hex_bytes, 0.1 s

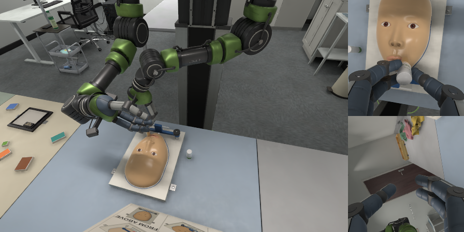R -93 328 297, 94 20 -28, -13 96 26, 30, tips 0 -24 145, 12 23 147, -12 23 147. L -135 492 434, 6 94 -32, -95 16 27, 9, tips 0 14 145, 12 -14 146, -12 -11 146. Base. Camera 1425, -3 72 69, 100 5 0

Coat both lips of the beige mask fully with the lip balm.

800800800800800800C398008008008008008008008008008007D77A97D18037F1FFF80080F8018007F28028007F3807800800800
